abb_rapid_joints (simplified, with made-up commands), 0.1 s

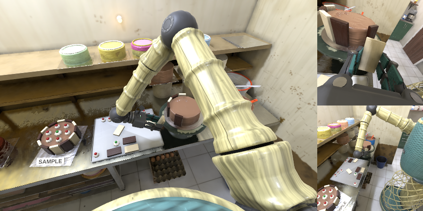R joints 113 5 32 105 109 98 0, 612 -189 1018, -20 -88 -42, -98 22 0, 46. Torso joints 788. Base. Camera 129 -27 1641, 69 -24 -69, -32 -95 0
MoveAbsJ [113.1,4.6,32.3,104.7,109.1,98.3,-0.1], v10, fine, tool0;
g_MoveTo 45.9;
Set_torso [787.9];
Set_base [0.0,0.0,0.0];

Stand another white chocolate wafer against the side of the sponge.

MoveAbsJ [114.2,-0.9,27.4,106.0,106.7,98.0,-2.4], v300, fine, tool0;
g_MoveTo 39.4;
Set_base [0.1,0.0,0.0];
